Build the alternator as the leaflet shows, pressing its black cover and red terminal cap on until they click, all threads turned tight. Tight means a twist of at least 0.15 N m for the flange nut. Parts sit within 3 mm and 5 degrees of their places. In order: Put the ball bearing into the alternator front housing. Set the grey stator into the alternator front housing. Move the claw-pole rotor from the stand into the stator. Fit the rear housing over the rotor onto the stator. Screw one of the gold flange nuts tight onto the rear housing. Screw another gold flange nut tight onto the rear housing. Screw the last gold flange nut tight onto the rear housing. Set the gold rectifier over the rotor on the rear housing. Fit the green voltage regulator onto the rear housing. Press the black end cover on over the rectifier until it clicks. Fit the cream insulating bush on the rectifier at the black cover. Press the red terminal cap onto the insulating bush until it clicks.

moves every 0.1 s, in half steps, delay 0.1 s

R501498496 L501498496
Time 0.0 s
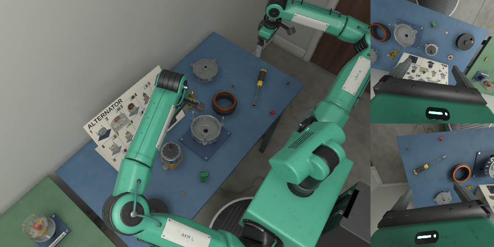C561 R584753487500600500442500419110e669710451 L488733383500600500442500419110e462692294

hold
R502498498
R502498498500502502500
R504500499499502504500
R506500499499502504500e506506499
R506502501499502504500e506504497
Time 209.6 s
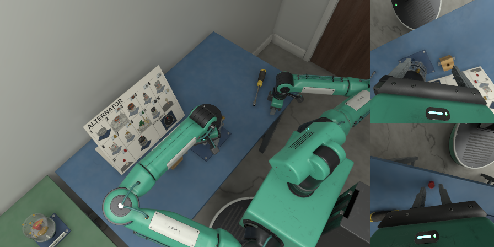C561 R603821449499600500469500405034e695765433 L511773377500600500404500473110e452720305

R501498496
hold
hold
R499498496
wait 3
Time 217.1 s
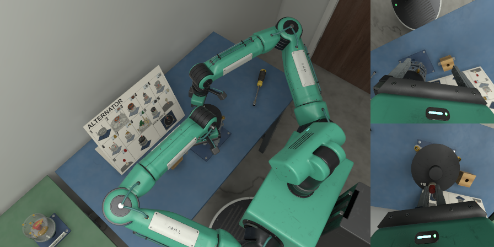C561 R512775424498600500468499405017e594715467 L511773377499600500404500473110e452720306

hold
hold
R502514498
R502504498e496496497
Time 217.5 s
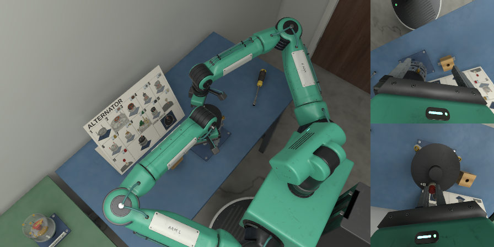C561 R512776424498600500468499405017e594715467 L511774377500600500404500473110e452720306

R503502496
hold
hold
R501502496500500498517
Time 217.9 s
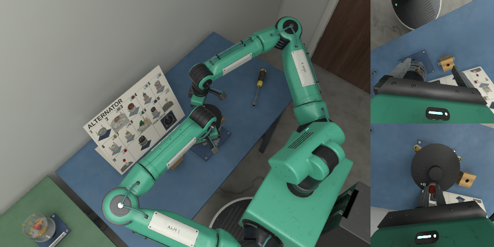C561 R512776424498600500468499405017e594714467 L511773377500600500404500472110e452720306

hold
hold
R502498498
R502488498
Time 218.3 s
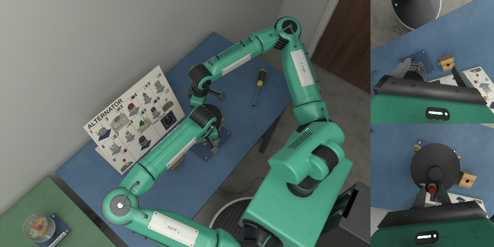C561 R512776424499600500468499405034e594714467 L511773377500600500404500473110e452720306

R500472498500500502500
R491456507
R481446520
R469446532
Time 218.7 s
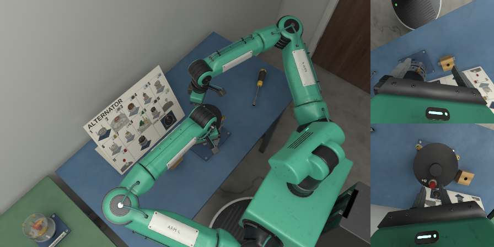C561 R511770425498600499468499405034e594713467 L511773377500600500404500473110e452720306

R460452541
R460460543500500500540e475488489
R467468538500500498540
R474474527502500500540
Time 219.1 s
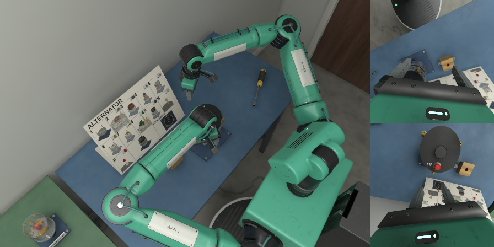C561 R503760434499600499468499405057e591710465 L511773377500600500404500473110e452720306

R482482518502500500540
R490490511502500500536
hold
R500498498
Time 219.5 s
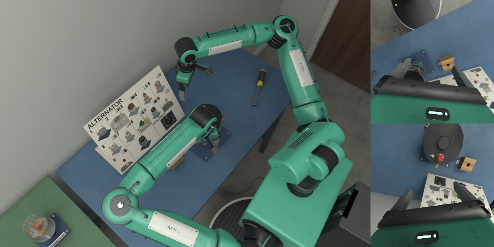C561 R499757438499600499468499405110e589709464 L511773377500600500404500473110e452720306

hold
hold
hold
hold
